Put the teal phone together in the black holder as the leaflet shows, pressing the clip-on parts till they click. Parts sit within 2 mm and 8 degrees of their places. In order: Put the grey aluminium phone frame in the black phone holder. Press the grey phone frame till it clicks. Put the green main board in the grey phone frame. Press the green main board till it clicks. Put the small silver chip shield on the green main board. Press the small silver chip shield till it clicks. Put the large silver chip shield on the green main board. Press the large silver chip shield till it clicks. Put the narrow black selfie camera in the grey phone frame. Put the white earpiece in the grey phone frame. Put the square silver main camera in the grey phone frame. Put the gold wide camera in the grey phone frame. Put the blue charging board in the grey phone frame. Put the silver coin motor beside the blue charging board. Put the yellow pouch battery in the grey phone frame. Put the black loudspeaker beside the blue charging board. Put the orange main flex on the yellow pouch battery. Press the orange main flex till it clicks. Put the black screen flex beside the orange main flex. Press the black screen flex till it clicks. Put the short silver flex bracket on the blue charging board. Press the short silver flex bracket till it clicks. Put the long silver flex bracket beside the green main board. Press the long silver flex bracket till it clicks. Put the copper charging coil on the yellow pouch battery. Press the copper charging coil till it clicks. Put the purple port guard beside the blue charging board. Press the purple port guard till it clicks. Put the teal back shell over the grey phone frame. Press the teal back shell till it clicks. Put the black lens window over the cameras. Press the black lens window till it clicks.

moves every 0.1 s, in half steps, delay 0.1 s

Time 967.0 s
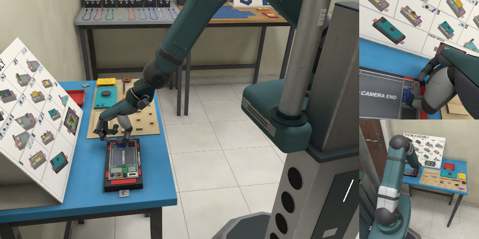C532 R456626429495596473402500520007t518530606i518560608m506543568e541507449

R501494503487516508500t498476507i497522505m500499503
R503490503476526511500t496475508m500500505
R503488503469532513500t496487505
R505488504464534516500t497493502
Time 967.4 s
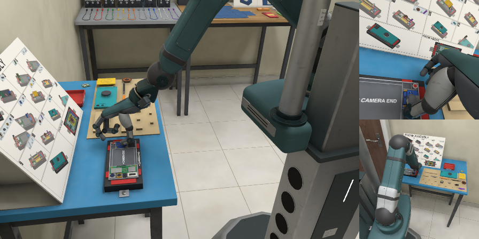C532 R456625429487593465405498530036t517510612i515579612m506543572e542506449

R503488503461534517500t497497501
R503488503464528516500t501502499m500500501
R503492503471522512500t502506498
R501496503483512507500t502506498
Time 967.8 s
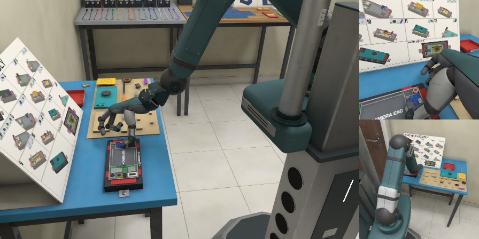C532 R456622429467578448415498552043t513505614i515582613m506543574e542506450

Rt501504499
hold
hold
B500500497
B500500486
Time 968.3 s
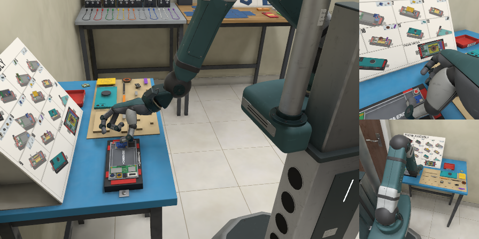C532 R456621429461573444417500556036t515511612i515582613m506543574e542507450

B500500471
R501498503 B500500456
R501498503 B500500444
R499500502 B500500434
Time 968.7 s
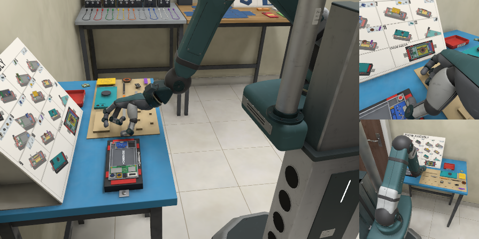C532 R455621440457573447422500562036t515511612i515582613m506543574e542507455

R499500502 B500500428
B500500426
R502500501500500500500 B500500428
B500500433
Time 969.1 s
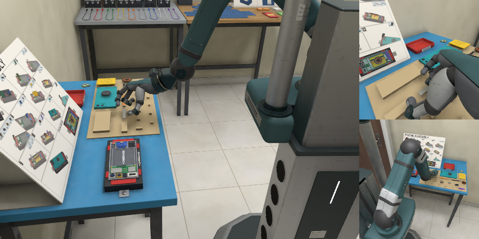C532 R458621472447573457436500577036t515511612i515582613m506543574e546507468

B500500442
B500500453
B500500466
R501498498 B500500481
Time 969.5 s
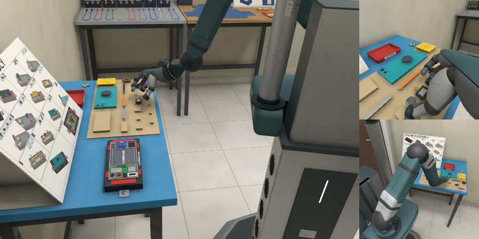C532 R465621497441573467451500587036t515511612i515582613m506543574e551507478

R499500497 B497500493
R499500497 B486500495
B472500489
B458501483
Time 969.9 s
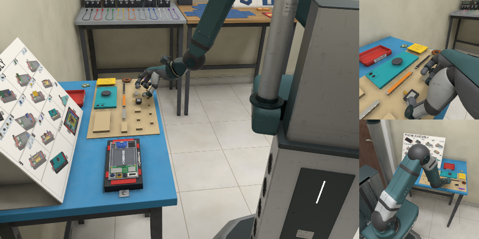C532 R467621501439573469454500589036t515511612i515582613m506543574e552507478

B448501478
B441501476
R500500500 B439501475
B442501475
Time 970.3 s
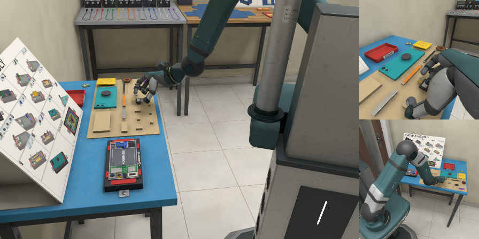C532 R466621488438573473459500591036t515511612i515582613m506543574e550507460

B448501478
B459501482
B473500489
R501500503 B487500496
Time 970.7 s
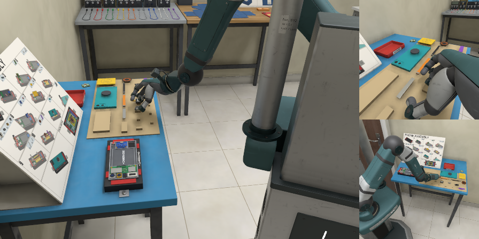C532 R465621475436573477466499594036t515511612i515582613m506543574e546507443

hold
hold
hold
hold
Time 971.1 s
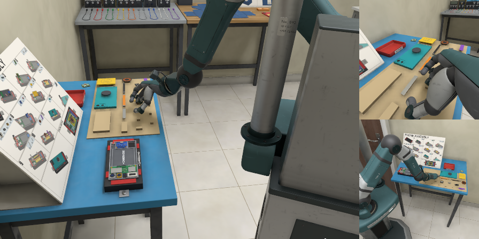C532 R464621474436573477466500594036t515511612i515582613m506543574e546507440

hold
hold
R492500519500502500500
R484500539500506500500
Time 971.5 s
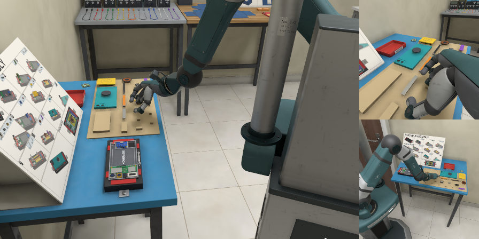C532 R464621474436573477466500594036t515511612i515582613m506543574e546507440

R474500563500508500500
R465498579500510500500
R460498594500510500500
R457500604500512500500
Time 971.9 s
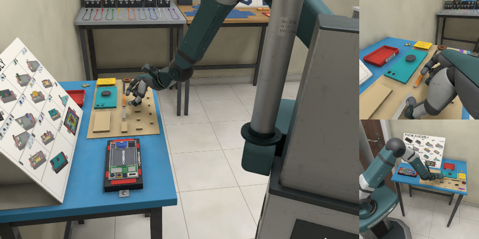C532 R458621488435573481472500596036t515511612i515582613m506543574e544511445

R458500608502512501500
R458498608502510501500
R458498608502510501500
R458498608500510500500
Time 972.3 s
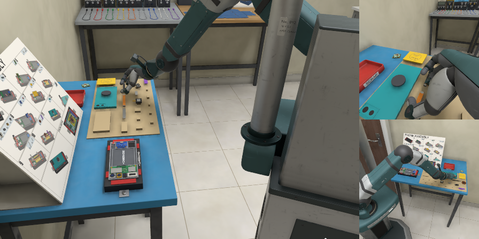C532 R448621510434573486479500598036t515511612i515582613m506543574e541520453

R459498607500510500500
R460498603501508503500
R469498587501506503500
R477500566502506501500
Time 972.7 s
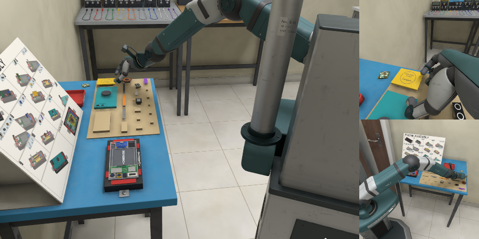C532 R439621532433573490485500599036t515511612i515582613m506543574e538534461

R490498539
hold
hold
hold
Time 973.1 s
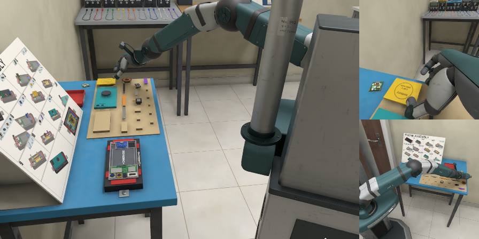C532 R437621538433573491487500599036t515511612i515582613m506543574e537542464

R484508499500498500500
R468518494500496500500
R463530493500496500500
R466532494
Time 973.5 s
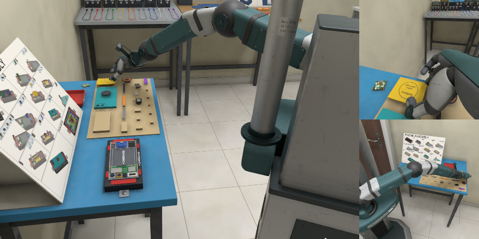C532 R432623538433574490485500599036t515511612i515582613m506543574e536546464

R480526496500498500500
R492518498
R500508500
hold
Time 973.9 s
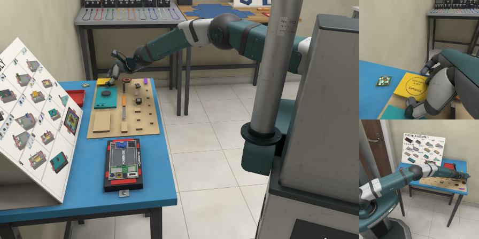C532 R429628537433574489484500599036t515511612i515582613m506543574e533555464

hold
Ri501495494
R500500500
Ri501496496
Ri501496499
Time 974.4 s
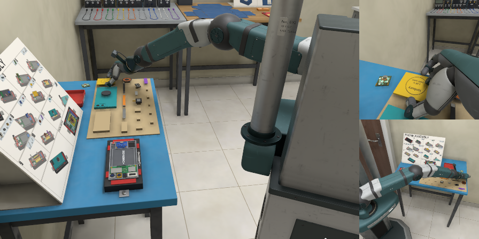C532 R429628537433573489484500599034t515511612i516577608m506543574e533555464

Rt500503500i500498500m500500499
Rt500505499i500497499m500500497
hold
Rt500505499m500500497
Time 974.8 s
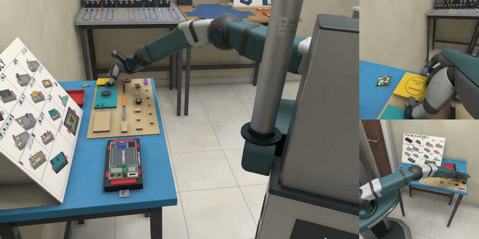C532 R429628537433573489484500599034t516511612i516577608m506543572e533555464

Ri501496499m500500497
Rm500500497
Rm500500497
R501490498
R502470492
R506464468500496500500m500501499
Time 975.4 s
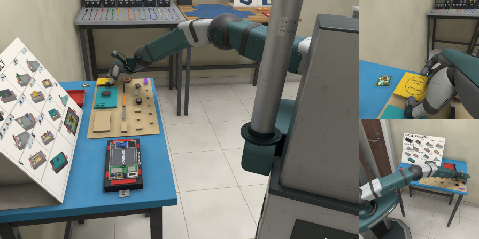C532 R429628537433573489484500599032t516513612i517576608m506543568e533554464

R511474430500492500500t500503499m500501499
R517488398500490500500
R520494383500488500500i500497499
R520498374500486500500
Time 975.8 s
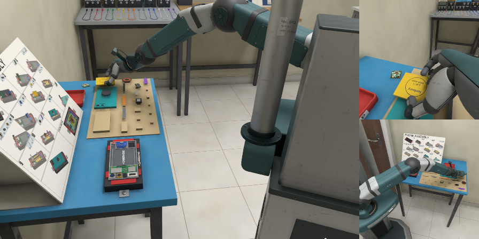C532 R431622524433573487480499598032t515513611i517576608m506544567e534539459

R519498372500486500500
R519498370499484497500
R518496369499484497500
R518498369498482499500
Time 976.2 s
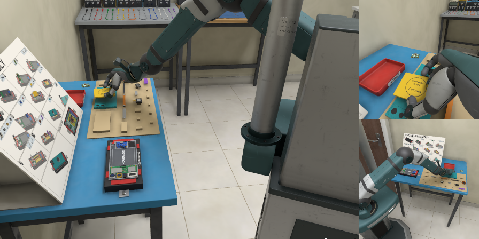C532 R435622498435573480470499595033t515512611i516576607m506544567e535525449

R518498367500482500500
R518498369500482500500
R517498371498482499500
R515498383498482499500
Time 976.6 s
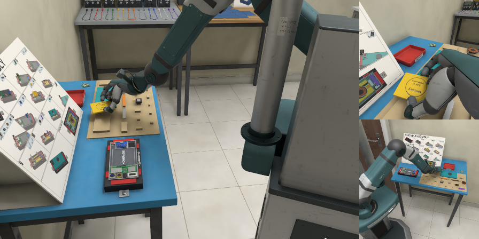C532 R440621471438573472458499591033t515512611i516576607m506544567e536516439

R511498405500484500500
R506498435500490500500
R502500467
hold
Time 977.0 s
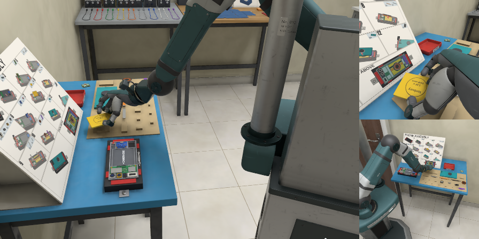C532 R442621452441573466449499586033t515512611i516576607m506544567e537512431

hold
hold
hold
hold
R500500500500500500500 B506500504
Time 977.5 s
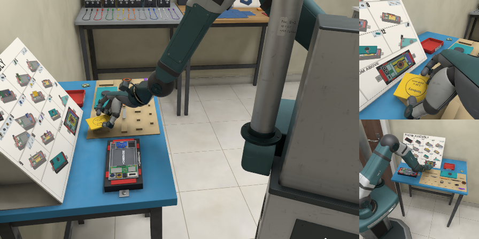C532 R442621451441573466449499586033t515512611i516576607m506544567e537512431

B517500512
B530501522
R501498503 B542501531
R501498498 B551502537
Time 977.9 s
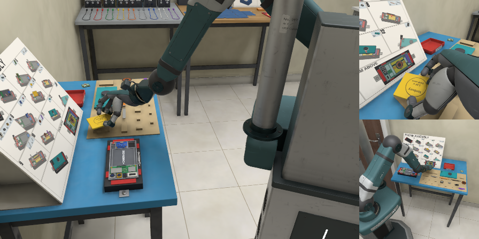C532 R443621452443573463445499584033t515512611i516576607m506544567e538512435

B558502542
B564503545
R500500500 B567503547
R500500500 B566503546
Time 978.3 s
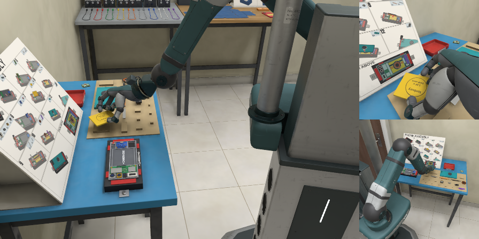C532 R444621457448573456435499576033t515512611i516576607m506544567e540512451

B563503543
B557502540
B549502534
B540501528
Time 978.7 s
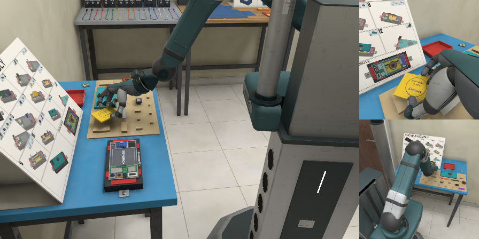C532 R444621462454573450426500567033t515512611i516576607m506544567e540512469

B529501520
R500500500 B517501511
R500500500 B507500506
B506500509
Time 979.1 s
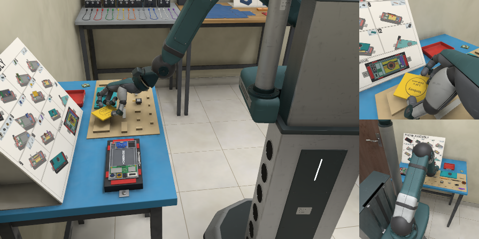C532 R444621465457573447422500563033t515512611i516576607m506544567e539512478

B513501520
B523501533
R500498500 B531502543
B537502552
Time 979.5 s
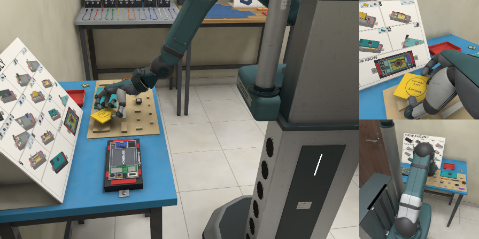C532 R444621460460573445418499558033t515512611i516576607m506544567e538512480

B543503560
B547503567
R502500501 B551504573
B554504576
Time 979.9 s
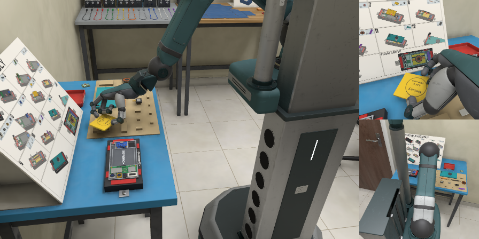C532 R446621448472573438409499541033t515512611i516576607m506544567e535512485

R501500498 B556504578
B556504578
B554504578
B552504574
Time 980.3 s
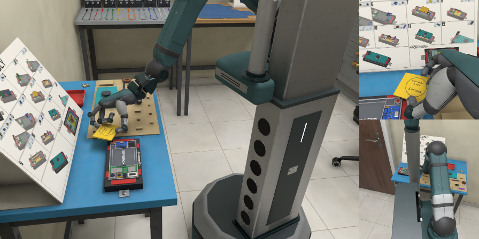C532 R451621435487573433402500519033t515512611i516576607m506544567e529512492

B548504568
B543503561
B537502552
R500500500 B530502542
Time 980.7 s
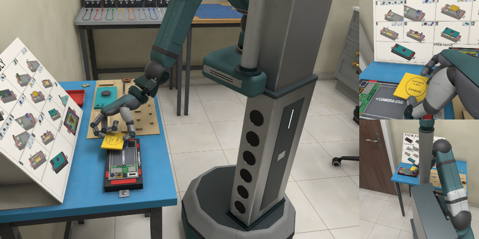C532 R458621425500573432400500499033t515512611i516576607m506544567e523512496

B523502533
B515501521
B507501509
R499498502
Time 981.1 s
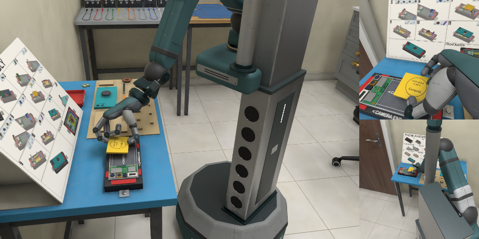C532 R461621421506573432400500490033t515512611i516576607m506544567e519512498

hold
hold
hold
hold
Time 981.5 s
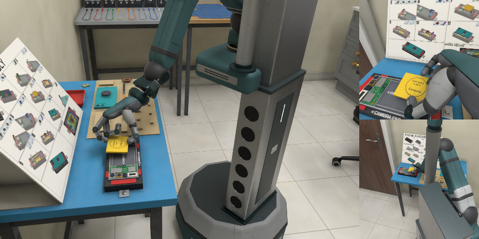C532 R461621422506573432400499491033t515512611i516576607m506544567e519512498

hold
hold
hold
R508500488500498500500 B500500500
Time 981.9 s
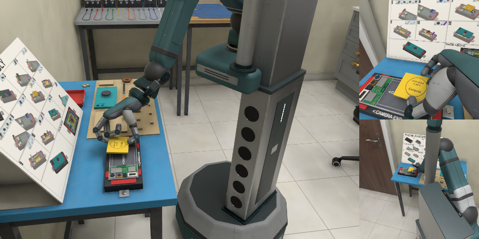C532 R461621421506573432400499490033t515512611i516576607m506544567e519512498

R516502476502494501500
R520506469502492501500
R520506469501492503500
R513508477
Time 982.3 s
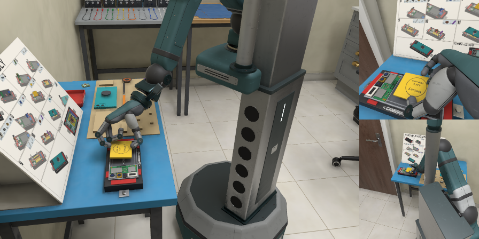C532 R464622416509574433401499486033t515512611i516576607m506544567e520513496

R507508490
R503506499500500500500
hold
R500500500
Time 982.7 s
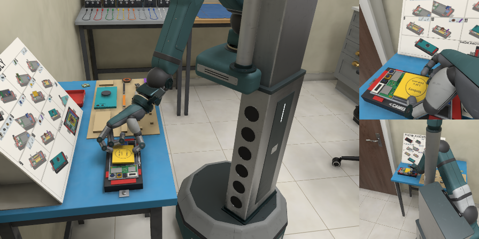C532 R465623414510574433401499484033t515512611i516576607m506544567e520515494

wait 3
R500500500
R500506500
R500510500
hold
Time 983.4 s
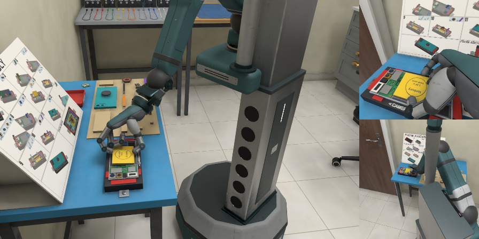C532 R465624414510574433401499484033t515512611i516576607m506544567e520515494

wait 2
Rt500502500i500498500
Rt499500500i500499500
Rt500499502i500502500
Rt500496505i500503501
hold
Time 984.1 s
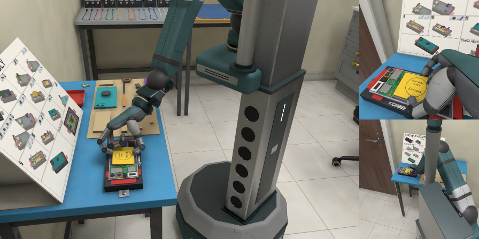C532 R465625414510574433401499484033t515512611i516576608m506544567e520516494

Rt498497503
Rt497497502
Rt497496502
Rt498495502
